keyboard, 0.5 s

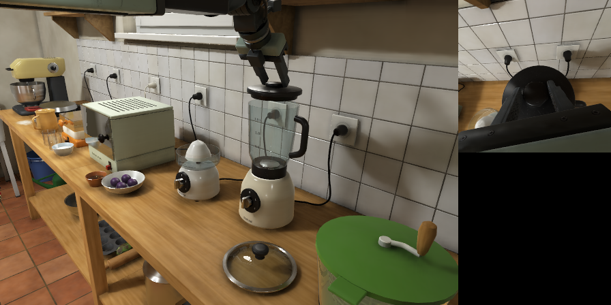R 123 116 851, 39 72 58, 83 0 -56, 51. Camera 1396, 1 36 93, 100 -2 0

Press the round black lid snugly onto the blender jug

> d1 f27 x10
